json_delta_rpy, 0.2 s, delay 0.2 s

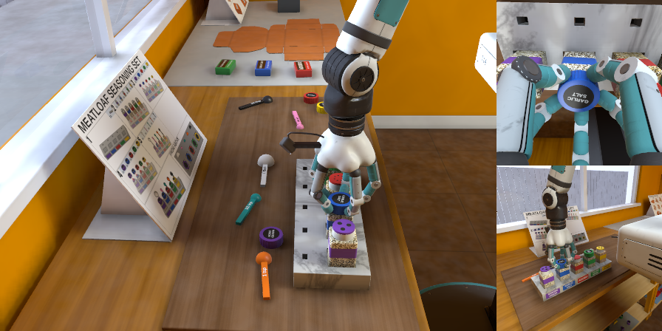R 455 185 118, 0 0 -100, -81 -59 0, 40, tips 0 -29 146, 27 -10 146, 18 21 145, -14 24 145, -28 -5 146. Base. Camera 539 927 660, 10 -84 -53, -100 -9 -4

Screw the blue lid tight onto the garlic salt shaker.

{"arm": {"thumb": {"thumb_x": 0.0, "thumb_y": -9.5, "thumb_z": 4.3}, "index": {"index_x": 8.2, "index_y": -8.5, "index_z": 4.0}, "middle": {"middle_x": 8.3, "middle_y": 5.3, "middle_z": 3.7}, "ring": {"ring_x": 0.9, "ring_y": 11.5, "ring_z": 3.5}, "little": {"little_x": -13.6, "little_y": 5.0, "little_z": 4.5}}}
